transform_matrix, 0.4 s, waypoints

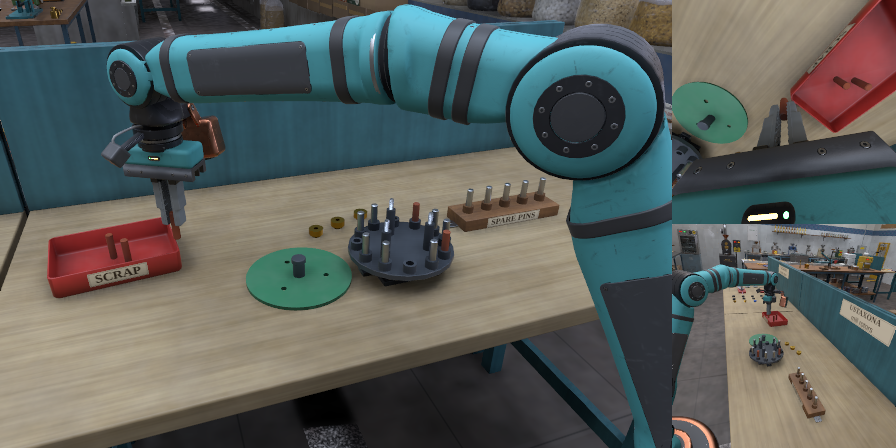R 869 129 913, -1 0 -100, 90 43 -1, 11. Base. Camera 225 545 1294, 53 -70 -48, -79 -61 0
matrix: -0.429 0.903 -0.007 0.869 0.903 0.429 -0.005 0.129 -0.001 -0.008 -1.000 0.913; gripper: 0.011
base: 0.000 0.000 0.000

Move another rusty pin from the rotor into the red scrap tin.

matrix: -0.138 0.991 0.000 0.977 0.991 0.138 0.000 0.194 0.000 0.000 -1.000 0.881; gripper: 0.000
